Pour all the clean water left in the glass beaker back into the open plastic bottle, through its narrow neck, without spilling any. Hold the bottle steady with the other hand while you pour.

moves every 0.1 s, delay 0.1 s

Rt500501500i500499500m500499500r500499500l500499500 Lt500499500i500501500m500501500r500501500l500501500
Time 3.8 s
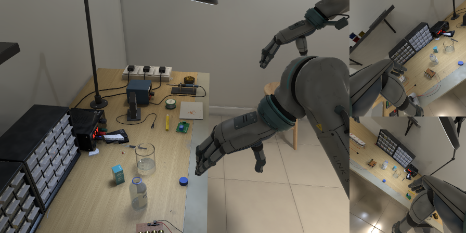C534 R582588450500600500401500514093t515490622i521603619m504605623r487605619l472601598e672554503 L528596355499600501599501487093t515510622i521397619m504395623r487394619l472398598e591604296

R497504502499501500500t500505500i500496501m500495500r500495500l500497502 L497502498498500500500t500495500i500504501m500505500r500505500l500503502
R493509504498503501500 L492506496495500500500
R485518509495507503500t500505500m500495500r500496500 L484512492491500500500t500495500m500505500r500505500e502489497
R478527514492511505500t500504500m500495500r500496500l500498501 L476517487487499501500t500495500m500505500r500505500l500502501e501486497
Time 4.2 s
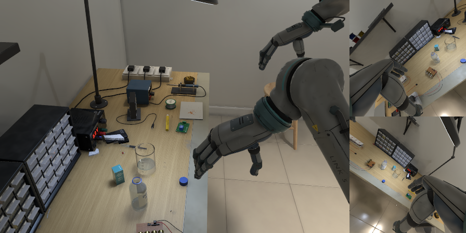C534 R579592452498600496402499519090t515495622i521600620m504600623r488600620l472599600e671556505 L524599353499600493599500487090t515505622i521400620m504400623r488400619l472401600e591602296

R474533518491512506500t500505500m500495500r500496500l500497502 L472520485484499501500l500503502
R472535520491512507500t500501500i500503499m500499500 L471520484483500501500t500499500i500497499m500501500
R472536521490512509500t500509500i500496501m500496500r500498500l500498501 L472518483482500501500t500494500i500501500m500501500
R473536521490512511500t500501500i500495502m500499500 L475516483481501501500t500499500i500501501
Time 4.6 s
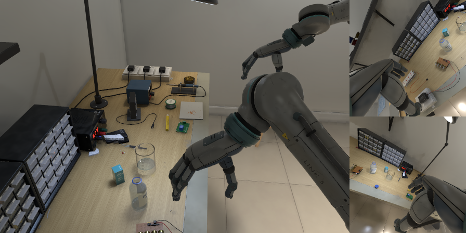C534 R568605459488598486407494535085t515499622i521601620m504597623r488596620l472596602e669563507 L513606346499596472599498488086t515502622i521399620m504403623r488404620l472404601e590598296

R475535521490510512500i500494502 L478513483481502501500
R477533521490508513500 L479512483482501500500t500502500i500504501
R477532520489506514500 L480511484481502500500i500504501
R477529517489504514500 L481508486481503500500
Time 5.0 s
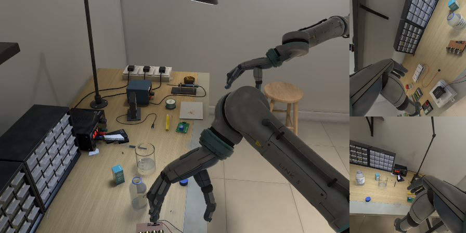C534 R557620467469591474414485549080t515500622i521595622m504595623r488596620l472595602e668575512 L503612337498584446599494488082t515500622i521403621m504404623r488404620l472404602e587592299

R478528515489502514500 L482506488482503499500
R479526512488500514500e503539505 L483504490482503499500
R480525509487498513500 L485503492482503498500
R481526507487496512500 L485502492482504498500
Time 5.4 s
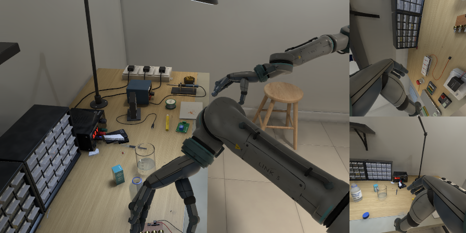C534 R546632472452577459419477553080t515500622i521594622m504595623r488596620l472595602e669590514 L495613331497566425598488486081t515500622i521405621m504404623r488404620l472404602e583587302

R481526504486494510500 L485501493483504498500
R481527502486493509500 L485501495483504498500
R482528500486492506500 L486501498483504498500
R483531498484491504500 L486499501482505497500
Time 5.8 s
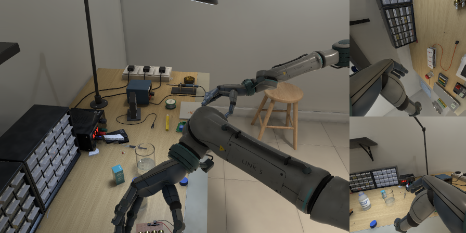C534 R537645473448558437416478549080t515500622i521594622m504595623r488596620l472595602e664605512 L488613328494540409597480484081t515500622i521405621m504404623r488404620l472404602e577580309

R484531497484491502500 L487499504482505497500
R485534497485491499500 L487499504482505497500
R487534499486492497500 L487499504483504497500
R489535500487492495500 L489500503483504497500
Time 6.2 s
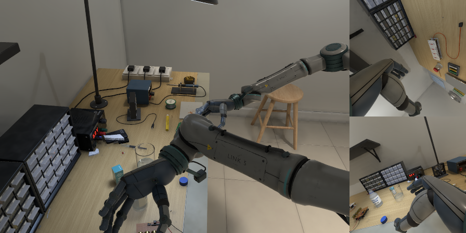C534 R532657471457544421410487542080t515500622i521594622m504595623r488596620l472595602e654605507 L482612329489518402595472484081t515500622i521405621m504404623r488404620l472404602e573577315

R492529500489494494500 L492500504483505498500
R496520500493496495500 L494501503483504499500
R498511500496498498500 L497502503482504499500
R499504500 L498503504482504499500
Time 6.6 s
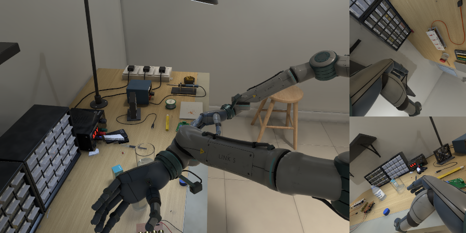C534 R530668471467534412406500535080t515500622i521594622m504595623r488596620l472595602e642610498 L479611331484492402593465487081t515500622i521405621m504404623r488404620l472404602e570575321

L498503504483504500500
L498503503482504500500
L498503502482504499500
L498503502482504499500
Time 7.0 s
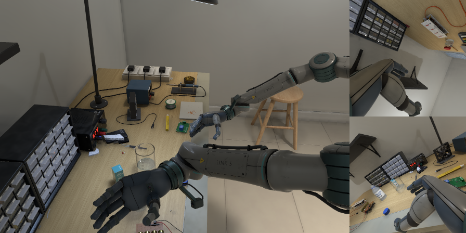C534 R529669471467534412406500535080t515500622i521594622m504595623r488596620l472595602e641611497 L477611333477463410592461492081t515500622i521405621m504404623r488404620l472404602e567574327

L498502503482504500500
L498502502482503500500
L498503502482503500500
L497503502482504499500
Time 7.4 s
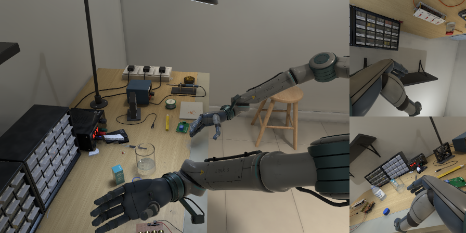C534 R529668471467534412406500535080t515500622i521594622m504595623r488596620l472595602e641611497 L476611334472439426592460499081t515500622i521405621m504404623r488404620l472404602e565575332

L497502502483504499500
L498502501483504500500
L498502501482504500500
L498502502482503499500
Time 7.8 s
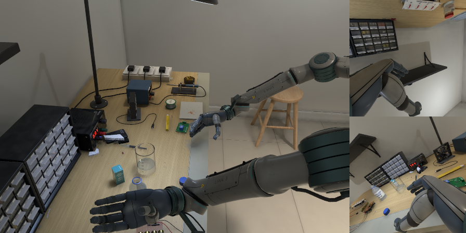C534 R529668471467534412406500535080t515500622i521594622m504595623r488596620l472595602e641611497 L475612336468422446591460504081t515500622i521405621m504404623r488404620l472404602e563576336

L498502502482503499500
L497501501482504500500
L497501501482504500500
L498501501482504499500
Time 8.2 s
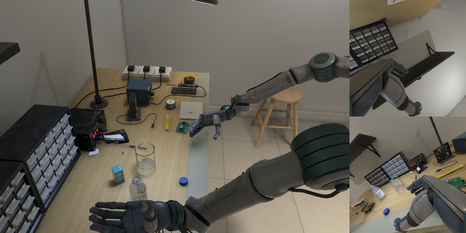C534 R529668471467534412406500535080t515500622i521594622m504595623r488596620l472595602e641611497 L474612338465411471592461510081t515500622i521405621m504404623r488404620l472404602e562577339

L498501501482503499500
L497501501483503500500
L497501501482504499500
L497500501482504499500
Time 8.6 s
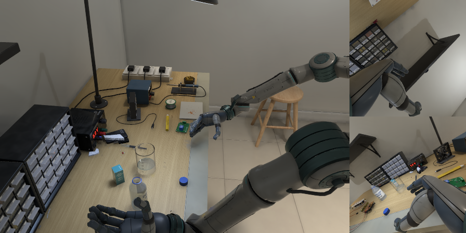C534 R529668471467534412406500535080t515500622i521594622m504595623r488596620l472595602e641611497 L473612339464407495592464515081t515500622i521405621m504404623r488404620l472404602e561578340

L498500501482504500500
L498500501482504500500
L497499501482503499500
L497500502482503499500
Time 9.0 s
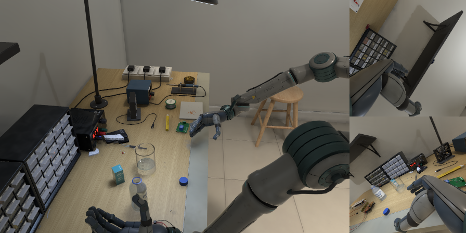C534 R529669471467534412406500535080t515500622i521594622m504595623r488596620l472595602e641611497 L471612341464411527593468520081t515500622i521405621m504404623r488404620l472404602e561579342

L496501505483504500500
L495504509482504499500
L495507513482503499500
L494509517482503499500
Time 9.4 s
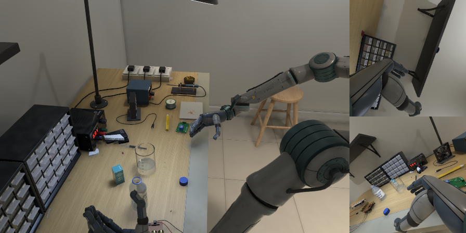C534 R529668471467534412406500535080t515500622i521594622m504595623r488596620l472595602e641611497 L469614345465422552594473523081t515500622i521405621m504404623r488404620l472404602e560580344

L493510520483504498500
L493511521483504498500
L493511521482503499500
L494513522482503499500
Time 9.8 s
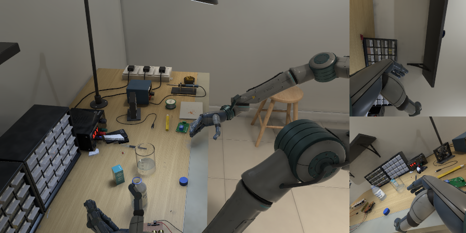C534 R529668471467534412406500535080t515500622i521594622m504595623r488596620l472595602e641611497 L467619354467437570594477524081t515500622i521405621m504404623r488404620l472404602e559582347

L496509516487503499500
L499504506
hold
L500500499500500500500
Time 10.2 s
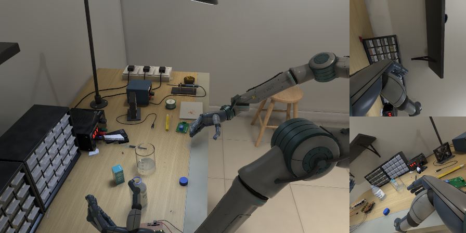C534 R529668471467534412406500535080t515500622i521594622m504595623r488596620l472595602e641611497 L466623360469449580595480524081t515500622i521405621m504404623r488404620l472404602e559583350

hold
hold
L500505506495501500500
L499513514488503500500
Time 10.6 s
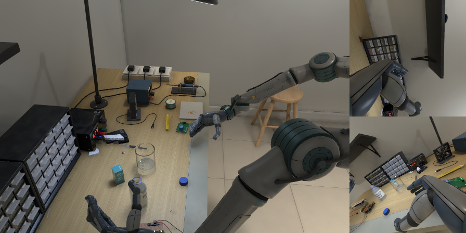C534 R529668471467534412406500535080t515500622i521594622m504595623r488596620l472595602e641611497 L465623360469450581595480524081t515500622i521405621m504404623r488404620l472404602e559583350

L498519519484505500500
L499522520483506500500
L500522520483506500500
L500522521482506501500
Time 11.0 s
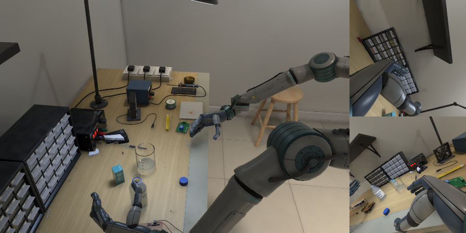C534 R529669471467534412406500535080t515500622i521594622m504595623r488596620l472595602e641611497 L465632369476471592597486521081t515500622i521405621m504404623r488404620l472404602e558586353

L500524520482506501500
L501524518483506501500
L503525515483506501500
L505527513483507501500
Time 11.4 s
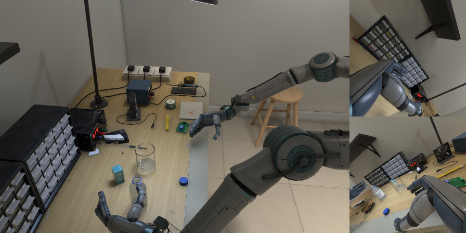C534 R529669471467534412406500535080t515500622i521594622m504595623r488596620l472595602e641611497 L466644377485496599599493515081t515500622i521405621m504404623r488404620l472404602e558591357

L506527512484508502500
L506528512484508502500
L505527512484508502500
L505526511485507502500
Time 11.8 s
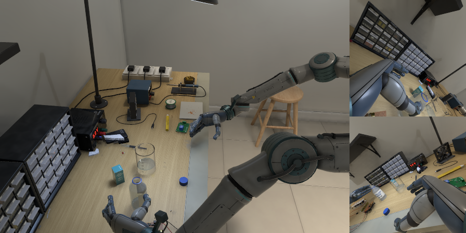C534 R529668471467534412406500535080t515500622i521594622m504595623r488596620l472595602e641611497 L469657383497521598600498504081t515500622i521405621m504404623r488404620l472404602e558597360

L505521509487506501500
L504515507491504501500
L502509504495502501500
L500503500498501500500
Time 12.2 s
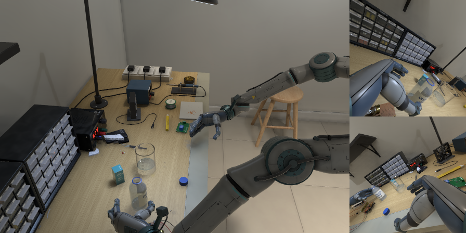C534 R529668471467534412406500535080t515500622i521594622m504595623r488596620l472595602e641611497 L471666386504537593600500496081t515500622i521405621m504404623r488404620l472404602e559601362

L500500500
hold
hold
hold
L499503506
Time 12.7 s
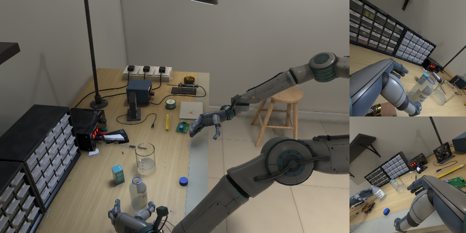C534 R529668471467534412406500535080t515500622i521594622m504595623r488596620l472595602e641611497 L471666386504538593600500495081t515500622i521405621m504404623r488404620l472404602e559601363

L499506514
L499509524
L500511531
L501509531
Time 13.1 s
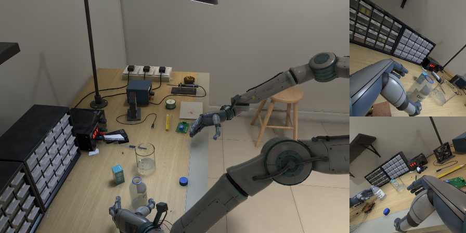C534 R529668471467534412406500535080t515500622i521594622m504595623r488596620l472595602e641611497 L471668392504537593600500495081t515500622i521405621m504404623r488404620l472404602e559603365

L501506527
L500504520
L500502513
hold
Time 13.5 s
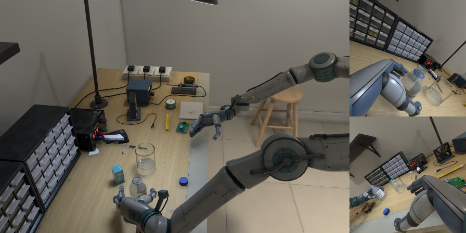C534 R529668471467534412406500535080t515500622i521594622m504595623r488596620l472595602e641611497 L471671404504538593600500495081t515500622i521405621m504404623r488404620l472404602e560605369

hold
L500500500
hold
Lt500496500i500514502m500505500r500504500l500504502
hold
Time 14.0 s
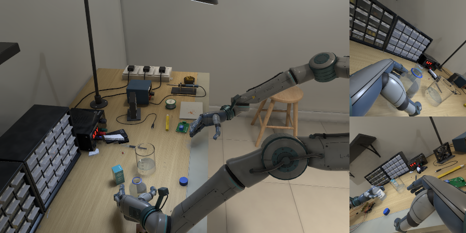C534 R529668471467534412406500535080t515500622i521594622m504595623r488596620l472595602e641611497 L471671406504538593600500496081t515500622i521405621m504404623r488404620l472405602e561605370

Lt500496500m500505500r500504500l500504502
Lt500496500m500505500r500504500l500504502
Li500502500m500505500r500504500l500504501
Lt500497500m500505500r500504500l500504501
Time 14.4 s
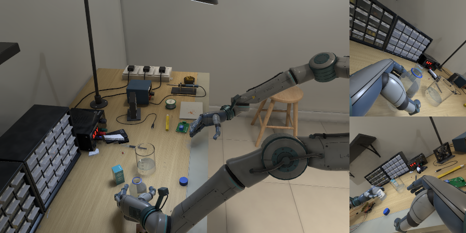C534 R529668471467534412406500535080t515500622i521594622m504595623r488596620l472595602e641611497 L471671406504538593600500496065t515495622i521419623m504412623r488410620l472411604e561605370

Lt500497500i500496500m500505500r500504500l500503501
Lt500496500m500505500r500504500l500499500
Lt500496500m500505500r500504500l500499500
Lt500496500i500496500m500505500r500505500l500503501
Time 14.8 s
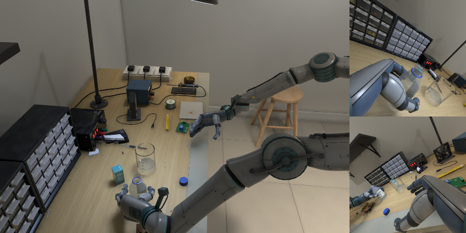C534 R529668471467534412406500535080t515500622i521594622m504595623r488596620l472595602e641611497 L471671406504538593600500496059t515491622i521415623m504418623r488415620l472412605e561605370

Lt500496500m500505500r500505500
Lt500496500m500505500r500505500l500504501
Lm500505500r500505500l500505501
Lt500497500m500505500r500505500
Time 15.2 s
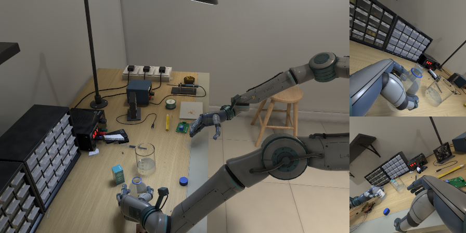C534 R529668471467534412406500535080t515500622i521594622m504595623r488596620l472595602e641611497 L471671406504538593600500496054t515486622i521412623m504424623r488421620l472417606e561605370

Lm500505500r500505500l500502500
Lt500497500m500505500r500505500l500501500
Lt500498499i500501500m500501499r500501500l500503501
Lt500490498i500505501m500502499r500499500
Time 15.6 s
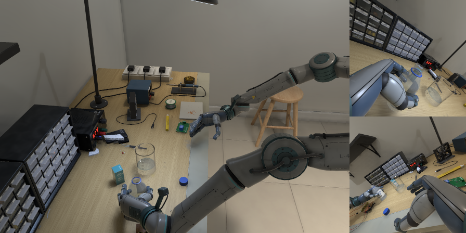C534 R529668471467534412406500535080t515500622i521594622m504595623r488596620l472595602e641611497 L471671406504538593600500496051t515486622i521412623m504427623r488425620l472420606e561605370

Lt501483497i499509501m500504499
Lt501484497m500505499r500501500
Lt500486497i500507500m500509498r500505499l500501500
Lt499486497m500510498l500502500
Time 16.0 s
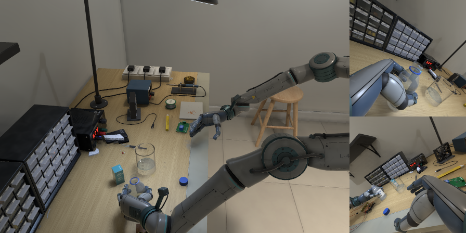C534 R529668471467534412406500535080t515500622i521594622m504595623r488596620l472595602e641611497 L471671406504538593600500496044t516480621i520418624m504426623r488423620l472423607e561605370

hold
Lt499485497m500510498l500502500
hold
L501500500
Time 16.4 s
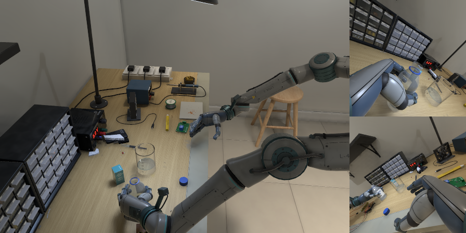C534 R529668471467534412406500535080t515500622i521594622m504595623r488596620l472595602e641611497 L471671406504538593600500495041t516481622i521421623m504427623r487424619l472425607e561605370

L501496500
L501492501
L505486505500499500500
L511483510500497500500
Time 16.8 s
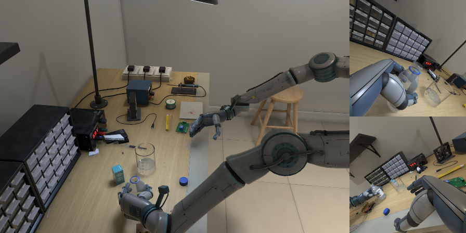C534 R529669471467534412406500535080t515500622i521594622m504595623r488596620l472595602e641611497 L471669406504538593600500496041t516481622i521421623m504427623r487424619l472425607e560602371

L519483517500496500500
L527485524500495500500
L532487527500494500500t498485497
L533489527500494500500e516468527
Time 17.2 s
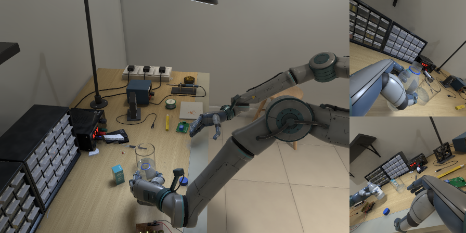C534 R529669471467534412406500535080t515500622i521594622m504595623r488596620l472595602e641611497 L483662416496538593600500505041t516481622i521421623m504427623r487425619l472425607e564582383

L533490528500495500500e519473527
L533492528500494500500
L533497529500494500500
L533502528500494500500
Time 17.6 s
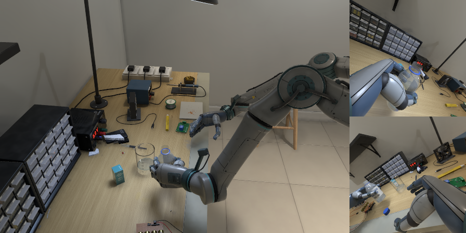C534 R529669471467534412406500535080t515500622i521594622m504595623r488596620l472595602e641611498 L495658426488538592599500513041t516481622i521422623m504427623r487424619l472425607e571573391

L533507528501494500500
L533511528501494500500e514498517
L533512528500494500500e509498510
L532512527500494500500e503499503
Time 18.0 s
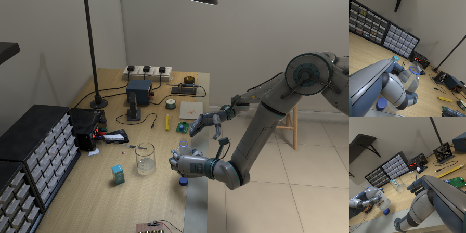C534 R529668471467534412406500535080t515500622i521594622m504595623r488596620l472595602e641611498 L510662438479537590597500523041t516481622i521422623m504427623r487424619l472425607e578570400

L527513523500495500500t497485497m501510497e502503504
L521516518500497500500e499510504
L512516511500499500500e493512498
L504514504e493512497
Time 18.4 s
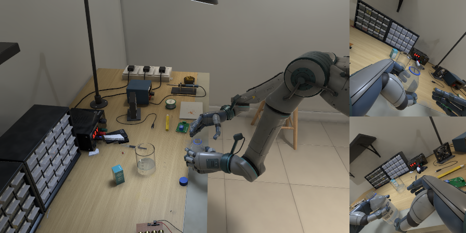C534 R529668471467534412406500535080t515500622i521594622m504595623r488596620l472595602e641611497 L521669448472538588596500530041t515481622i521422623m504427623r487424619l472425607e578573402

L501509501e496509499
L501504500
L501501500
L500501500500499500500
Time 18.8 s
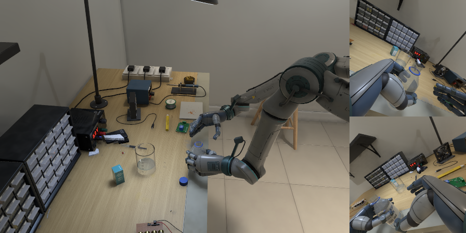C534 R529668471467534412406500535080t515500622i521594622m504595623r488596620l472595602e641611497 L521671448473537589596500529041t515481622i521422623m504427623r487424619l472425607e577575402

hold
hold
Lt499489498i500501500m500508498r501503500
Lt500496499m500503499r500501500
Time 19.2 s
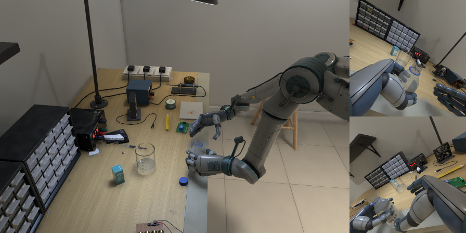C534 R529668471467534412406500535080t515500622i521594622m504595623r488596620l472595602e641611497 L521671448472537588595500530041t515481622i521422623m504427623r487424619l472425607e577575402

Lt500501500i500499500m500499500r500499500l500499500
Lt500503500i500496500m500497500r500497500l500496500
Lt500505500i500494500m500495500r500495500l500494499
Lt500516500i500482497m500480499r500484500l501485496
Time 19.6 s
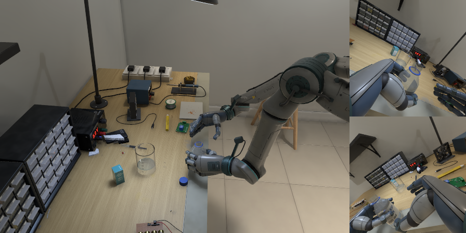C534 R529669471467534412406500535080t515500622i521594622m504595623r488596620l472595602e641611497 L521672448472538588595500530046t515483622i521419624m504425624r487422619l472423607e577575402

Lt500518500i500483497m500480500l500482494
Lt500513500i500489498m500484499r500488500
Lt500505500i500499500r500494500l499493497
Lm500498500
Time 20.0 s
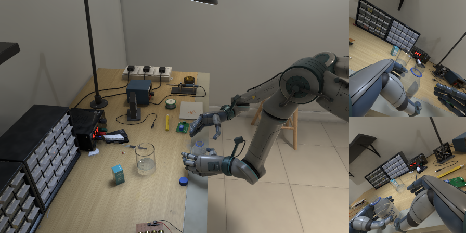C534 R529668471467534412406500535080t515500622i521594622m504595623r488596620l472595602e641611497 L521672448472538588595500530082t515501622i521402621m504404623r487406620l472405602e577575402

L500500499r500498500
L502499494l500501500
L504497488
L505495480l500501501
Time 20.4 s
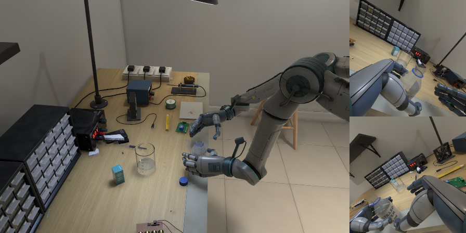C534 R529669471467534412406500535080t515500622i521594622m504595623r488596620l472595602e641611497 L522671446472538588595500530082t515501622i521405622m504403623r487404620l472405601e577574401

L505494471l500502501
L500495467
L491497467501499500500l500499500
L478500472501498500500l500499500
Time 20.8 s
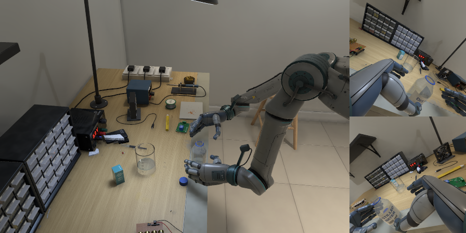C534 R529668471467534412406500535080t515500622i521594622m504595623r488596620l472595602e641611497 L522669434472538588595500531082t515501622i521405622m504403623r487404620l472407602e576572399

L469502480501497500500
L462502491501497500500l500499500e490509489
L457503499500497500500
L456503504500497501500
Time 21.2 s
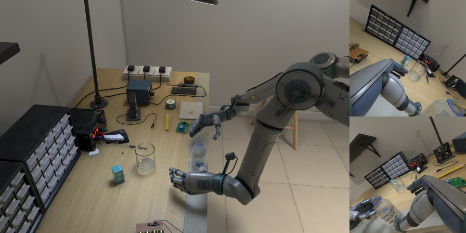C534 R529669471467534412406500535080t515500622i521594622m504595623r488596620l472595602e641611498 L507670427468536588594500534082t515501622i521405622m504403623r487404620l472405602e571574393

L456503505501496501500
L457502505501496500500
L460502505500497500500
L470501504500497500500
